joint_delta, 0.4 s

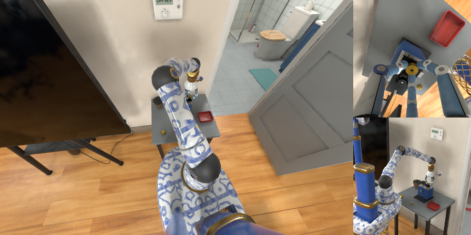R joints -16 54 -57 87 48 66 142, 553 -173 843, 0 0 -100, -97 23 0, 22, tips 0 -19 147, 16 11 147, -17 9 146. Torso joints 465. Base. Camera 7 127 1477, 53 -19 -83, -34 -94 0

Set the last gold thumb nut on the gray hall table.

R552446607500399451032484t500511495i486490492m513493493 B500500500
